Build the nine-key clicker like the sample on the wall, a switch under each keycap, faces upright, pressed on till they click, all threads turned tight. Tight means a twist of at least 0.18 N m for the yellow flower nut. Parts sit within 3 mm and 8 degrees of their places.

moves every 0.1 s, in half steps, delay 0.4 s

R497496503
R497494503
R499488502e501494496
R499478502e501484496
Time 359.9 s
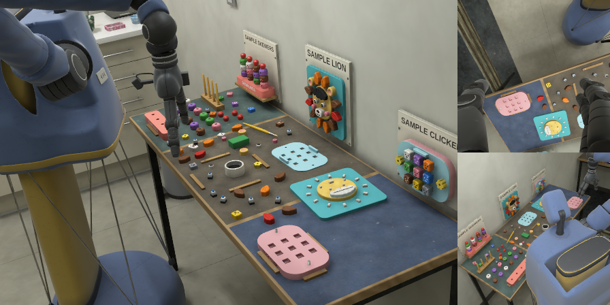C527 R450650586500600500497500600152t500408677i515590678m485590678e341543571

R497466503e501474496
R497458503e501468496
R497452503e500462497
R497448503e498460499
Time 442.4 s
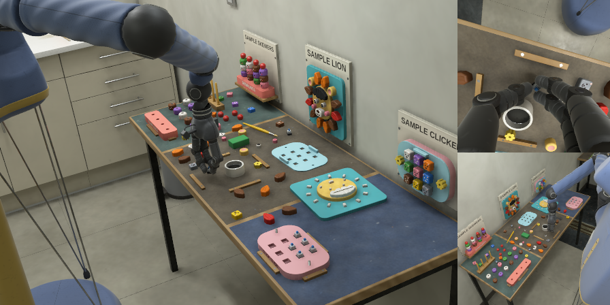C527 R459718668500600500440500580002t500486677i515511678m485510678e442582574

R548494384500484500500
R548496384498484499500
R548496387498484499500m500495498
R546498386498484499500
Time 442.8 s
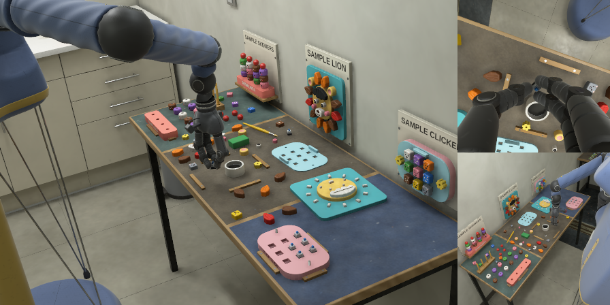C527 R467710651500600501433500575001t500487676i515511678m485510678e429578560

R546498386498486499500
R546498383498486499500
R546496386500484497500
R546496386498484499500
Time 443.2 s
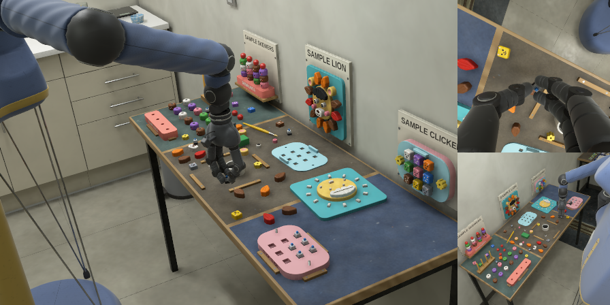C527 R478710625500600500424499566001t500487676i515511678m485510678e417575550

R545496387498484499500
R546496386498484499500
R545496387500486497500
R546496386500486497500e488552490
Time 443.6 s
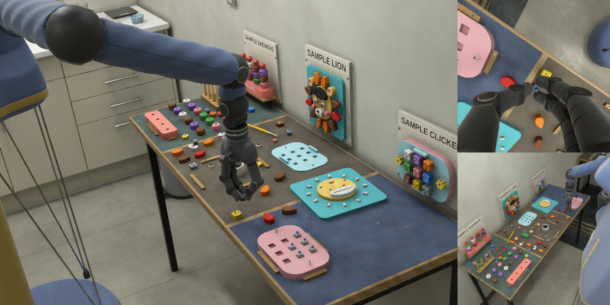C527 R487710603500600501418499557001t500487676i515511678m485510678e411572546

R548496387497484497500e492568491
R553498371497480497500e507556501
R556498358498480499500e523530513
R545500387498486499500e534512522
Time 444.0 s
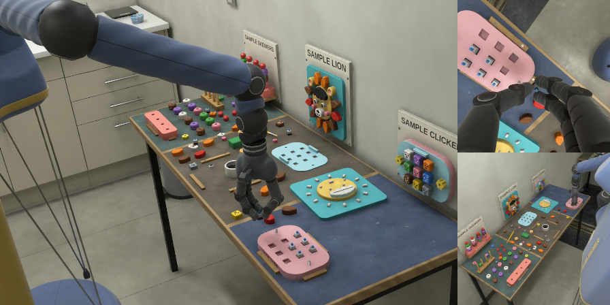C527 R497710578499600501412499548001t500487676i515511678m485510678e409568545

R525502438497492500500
R512498476497496497500
R501498493497498497500
hold
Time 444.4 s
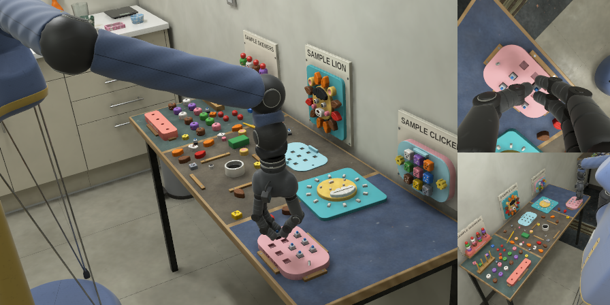C527 R509711551500600501407499536001t500487676i515511678m485510678e409577545

hold
R497498500
hold
R499500502
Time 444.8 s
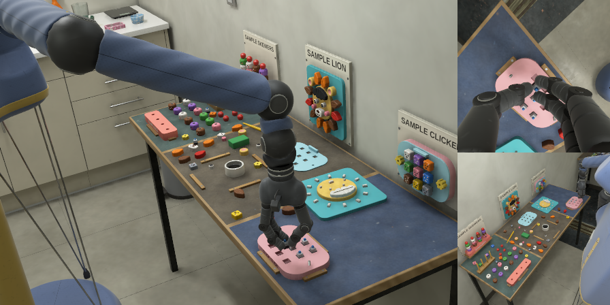C527 R511711547500600500406500534001t500487676i515511678m485510678e410576546

R497512503500504500500
R497528503500510500500
R497536503500510500500
R499534502500506500500
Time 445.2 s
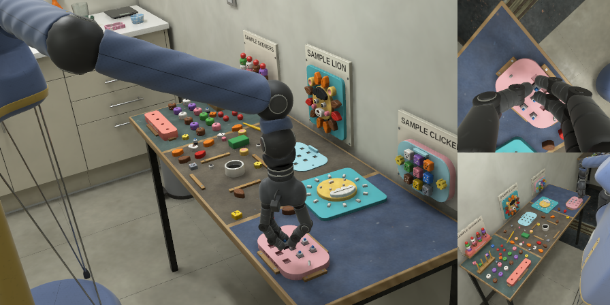C527 R511711547500600500406500535001t500487676i515511678m485510678e411576546

R499524502
R496514502
R496508502
R497504500
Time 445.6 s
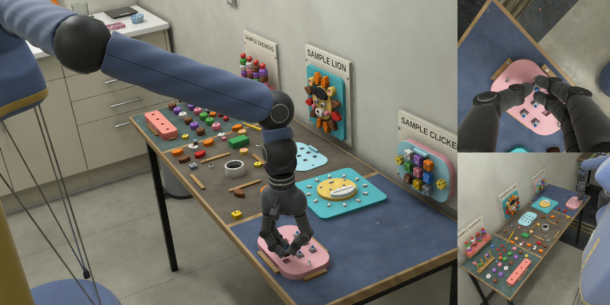C527 R511719548500600500408500540001t500487676i515511678m485510678e414577549

hold
R496498502
hold
hold
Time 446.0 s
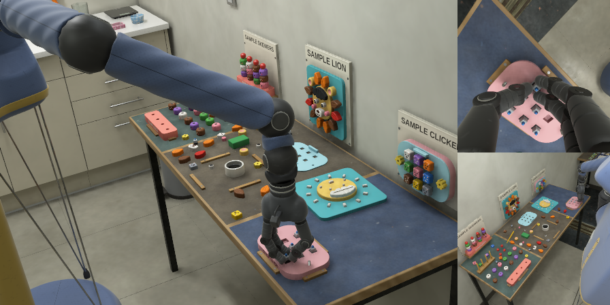C527 R511722548500600500409500540001t500487676i515511678m485510678e415578549

Rt500506498i500495499m500496499
Rt500502499i500498499m500499499
Rt500499500i500501500m500501500
Rt500498500i500502500m500502500
Rt500497500i500503500m500503500
Rt500495500i500505500m500505500
Rt500494500i500506500m500507500
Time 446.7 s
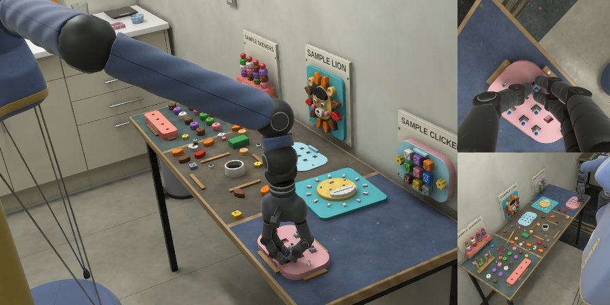C527 R511722548500600500408500540001t500487676i515511678m485510678e415578550

Ri500506500m500507500
Rt500496500
Rt500497501
R499494502t500499500i500501500m500501500
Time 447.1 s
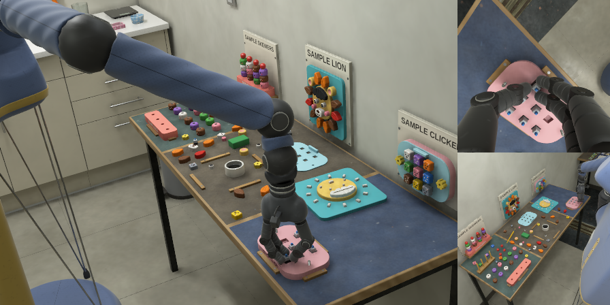C527 R511722548500600500408500540007t500484676i515514678m485513678e416578550

R499488502t500504499i500497499m500497499
R497478500t500507498i500494499m500494499
R497466500t500507498i500494499m500494499
R495456503t500498501i500501501m500501501e495504496
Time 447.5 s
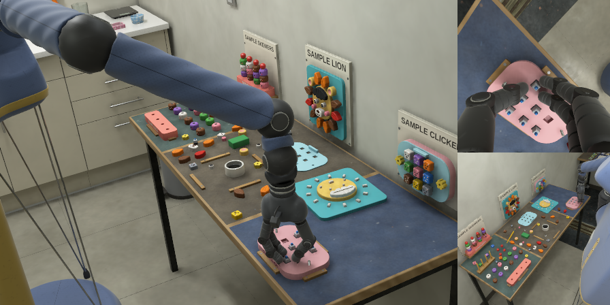C527 R511722548500600500408500540017t500479676i515519678m485519678e416578550

R498454519500502500500t500496502
R501458540
R505474579500504500500
R507490612502506501500
